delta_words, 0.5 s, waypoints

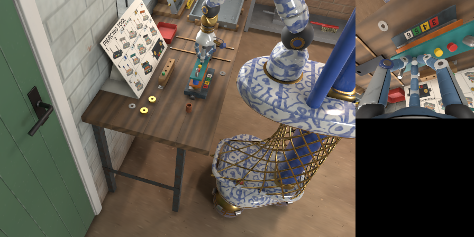R 158 864 1128, -1 100 1, -95 -1 -32, 13, tips 0 -15 147, 12 7 147, -13 7 147. Base. Camera 1745, 4 75 66, 100 -5 0

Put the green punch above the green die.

R left 2 up 16 tipaway 0 open 8t500496500i504502500m497502500 B500500500
